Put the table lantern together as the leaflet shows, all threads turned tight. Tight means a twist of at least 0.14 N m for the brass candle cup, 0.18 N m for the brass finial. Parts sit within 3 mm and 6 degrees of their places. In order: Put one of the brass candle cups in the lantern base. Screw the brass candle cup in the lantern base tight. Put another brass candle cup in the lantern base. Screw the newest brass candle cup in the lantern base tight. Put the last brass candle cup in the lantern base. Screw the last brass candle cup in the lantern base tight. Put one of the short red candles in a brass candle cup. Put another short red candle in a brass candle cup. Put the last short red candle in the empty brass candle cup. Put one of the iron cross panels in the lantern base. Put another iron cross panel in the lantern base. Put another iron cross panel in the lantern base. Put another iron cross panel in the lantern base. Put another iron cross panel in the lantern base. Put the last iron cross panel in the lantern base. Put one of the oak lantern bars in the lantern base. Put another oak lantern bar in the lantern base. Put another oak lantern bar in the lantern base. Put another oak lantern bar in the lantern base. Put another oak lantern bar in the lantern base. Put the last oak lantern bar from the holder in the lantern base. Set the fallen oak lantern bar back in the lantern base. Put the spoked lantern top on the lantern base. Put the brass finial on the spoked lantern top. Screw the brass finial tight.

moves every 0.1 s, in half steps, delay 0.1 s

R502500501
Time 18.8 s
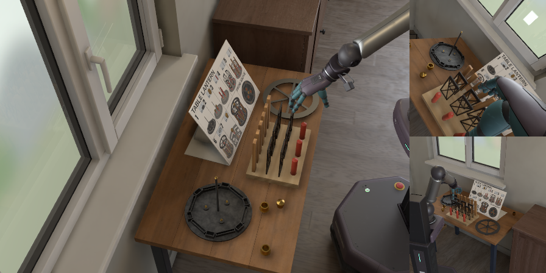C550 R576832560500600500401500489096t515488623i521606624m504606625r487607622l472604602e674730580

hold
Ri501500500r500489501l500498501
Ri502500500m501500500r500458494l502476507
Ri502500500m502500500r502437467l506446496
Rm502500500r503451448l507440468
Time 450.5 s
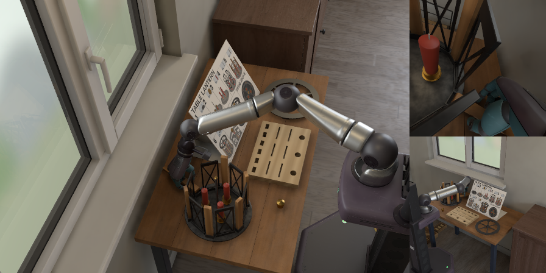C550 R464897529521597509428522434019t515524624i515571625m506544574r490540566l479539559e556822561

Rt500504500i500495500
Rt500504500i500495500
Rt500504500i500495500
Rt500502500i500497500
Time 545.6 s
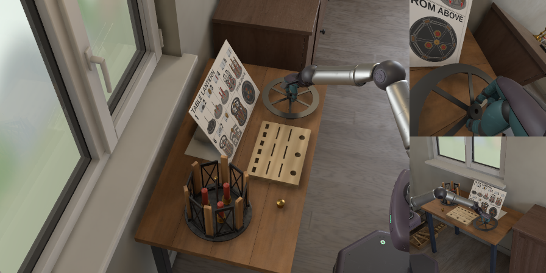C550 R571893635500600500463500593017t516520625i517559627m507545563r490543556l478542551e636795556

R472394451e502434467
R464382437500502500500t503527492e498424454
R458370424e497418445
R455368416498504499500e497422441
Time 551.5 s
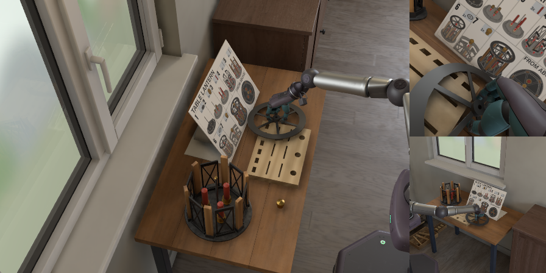C550 R554900606495599487401497511022t515521625i515572626m507544575r490540566l479539560e656826567

Rt500506500i500494500
Rt501506500i500494500
Rt501507499i500493499
Rt501507499i500492499
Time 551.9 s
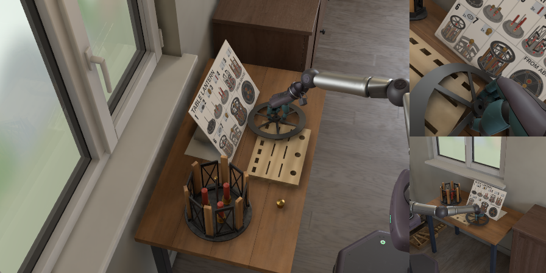C550 R554900606495599487401497511015t514525625i515567626m507544575r490540566l479539560e656826567

Rt501507499i500492499
Rt502503499i500497499
Rt503510498i501490497m500500499r500500499l500501499
Rt504518495i503483494m500500497r500500497l500500497
Rt504522493i503479492l501500497
Ri503480493m500500497r500500497l501500497
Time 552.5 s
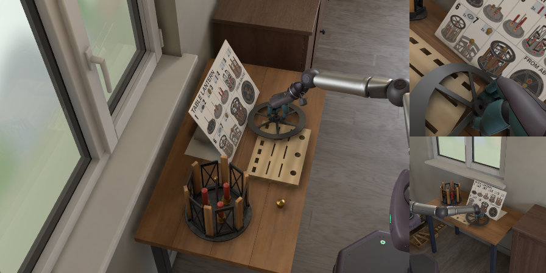C550 R554900606495599487401497511010t513529624i516563625m507544573r490540564l479539558e656826567

R501494498500500500500m500500497r500500497l501501497
Rm500500497r500500497
R501494498500498500500m500500497r500500497l500500498
R501494498500496500500m500500497r500500497l500500498
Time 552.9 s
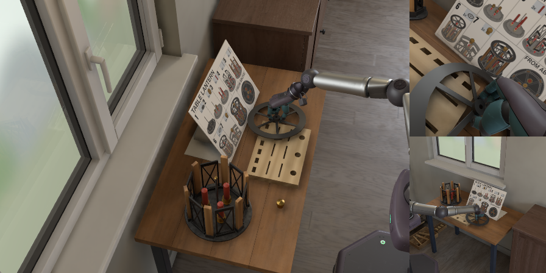C550 R554900606495599487401497510009t514530624i515563625m507544569r490540560l479540554e656826567

R501494498500494500500
R501494498500494500500m500500497r500501498l500501498
R501494496500494500500
R501494496499494502500t502519494m500500497l500501499
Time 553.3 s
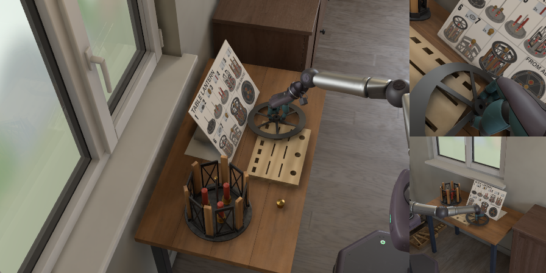C550 R554900606496599486400497507009t515530624i515563625m507544566r490540558l479540552e655827567

Rr499501499l500501499
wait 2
Rt501518494m500501499r500502499
R501494498
hold
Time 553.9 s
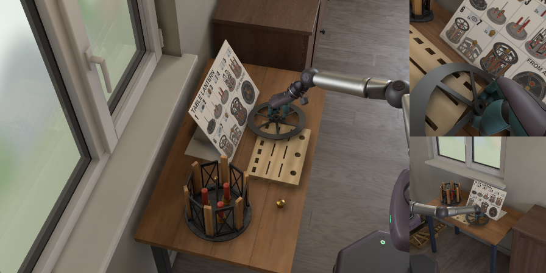C550 R554900606495599486400496505009t515530624i515563625m507545563r490542556l478541551e655828567

hold
hold
R501492498
R501490498
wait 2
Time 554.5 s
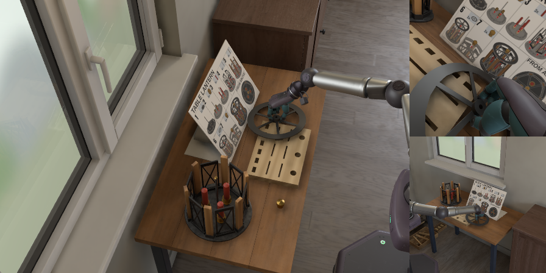C550 R554900606495599486400496505009t514530624i515563625m507545562r490543556l478541551e655828567

R501490498t502523493i504476491
R503488499502500501500t502524492i504475490
R503482497504500501500
R505476498506500500500
R506470496510500502500
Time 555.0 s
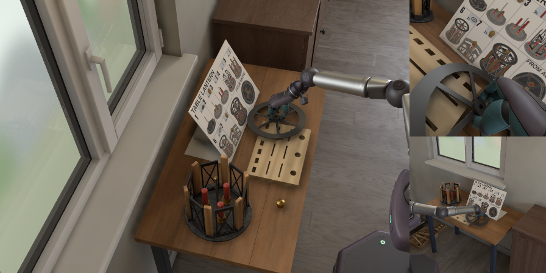C550 R554899606495599487400496505009t514530624i515563625m507545562r490543556l478541551e655827567

R507464494511498504500
R507462494511500504500
R508456497511500504500e523480500
R506456496511500504500e522480500
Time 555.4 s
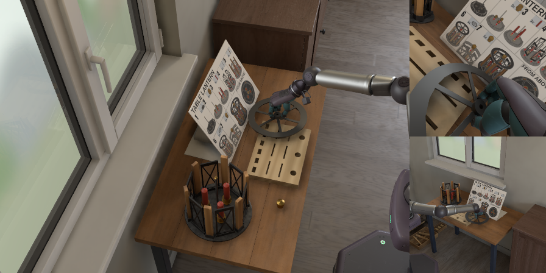C550 R555895606493600492400494504009t512530624i516562625m507545562r490543556l478541551e659822567

R507458494511500504500e520476499
R507464494e516476497
R507470494506500502500e511480498
R505478498e507488498
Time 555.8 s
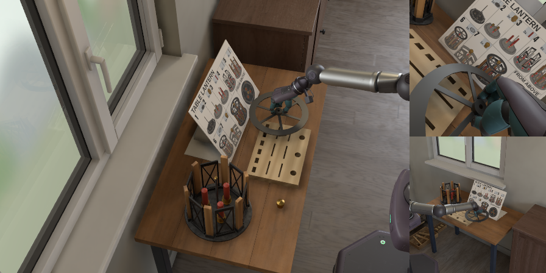C550 R556889605492600499400492504009t512530624i516562625m507545562r490543556l478541551e663818566

R503482497e503490499
Rt505524492
hold
R501494498
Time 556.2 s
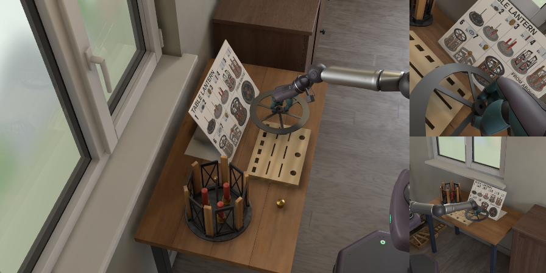C550 R556887605491600500400491504009t513530624i516562625m507545562r490543556l478541551e664817566

hold
hold
hold
hold
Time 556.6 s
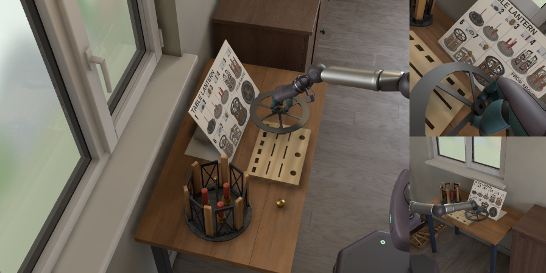C550 R556887605491600500400491504009t514530624i516562625m507545562r490543556l478541551e664817566

R501496498
hold
hold
hold
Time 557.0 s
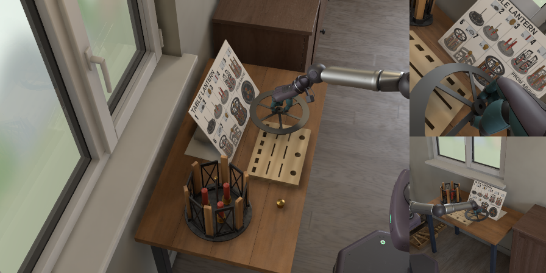C550 R556887605491600500400491504009t514530624i516562625m507545562r490543556l478541551e664817566

hold
R501490496
R500488494
R498480489
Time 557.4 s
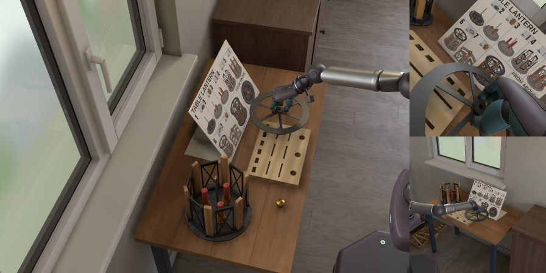C550 R556887605491600500400491504009t514530624i516562625m507545562r490543556l478541551e664817566

R496470483500502500500
R490458475
R487446467500502500500t502524491
R484440462500504500500
